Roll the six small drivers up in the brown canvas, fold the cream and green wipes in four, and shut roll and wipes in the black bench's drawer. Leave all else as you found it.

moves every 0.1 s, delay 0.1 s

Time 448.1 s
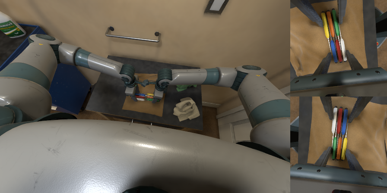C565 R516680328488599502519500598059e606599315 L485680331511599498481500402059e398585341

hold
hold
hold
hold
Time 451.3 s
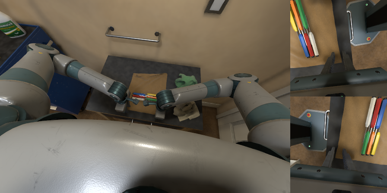C565 R520681298497600501519500598031e605607311 L470681308503600499481500402030e391591335

R500501499 L500502499
R500501500500500500496 L500502499500500500496
R501500501 L500502500
R501499501500500500494 L500502500499500500494
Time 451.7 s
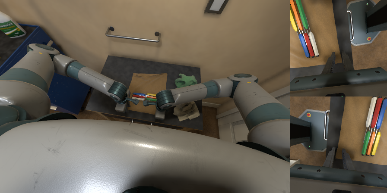C565 R520681299497600501519500598027e605607311 L470681308503600500481501402027e391591335

R501499502500500500494 L500501501
R501499502500500500494 L500501501499500500494
R501500503 L501501502
R501500503500500500494 L501501502500500500494
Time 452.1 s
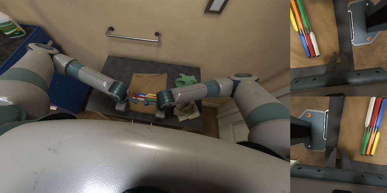C565 R520681299497600501518500598016e605607311 L470681309503600500481500402015e391591335

R501500503 L501501503
R501501504501500500497 L501502503500500500497
R501500504 L501501504
R501500503500500500497 L501501503500500500497
